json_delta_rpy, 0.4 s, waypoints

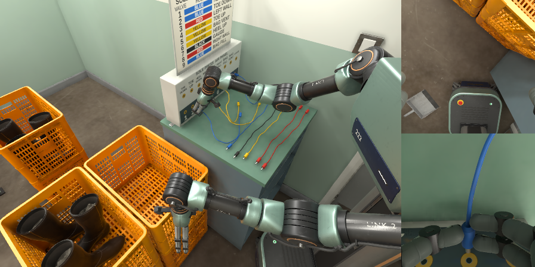R 600 -492 71, 24 -16 -96, 56 83 0, 6, tips 0 -13 130, 12 10 131, -12 11 131. L 615 83 55, 0 0 -100, 0 -100 0, 126, tips 0 75 145, 12 -74 147, -12 -74 147. Base. Camera 528 388 823, 6 -69 -72, -100 -7 -2

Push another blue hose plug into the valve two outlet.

{"right": {"position": {"x": 10.3, "y": -8.4, "z": 3.9}, "rotation": {"roll": 1.2, "pitch": 1.4, "yaw": 1.3}, "grip": 0.00, "thumb": {"thumb_x": 0.0, "thumb_y": 14.1, "thumb_z": -9.2}, "index": {"index_x": 0.0, "index_y": -10.8, "index_z": -6.3}, "middle": {"middle_x": 0.0, "middle_y": -13.9, "middle_z": -8.1}}, "left": {"position": {"x": -0.2, "y": 0.5, "z": 0.0}}, "base": {"forward": -0.3, "left": -0.6, "turn_left": 0.0}}
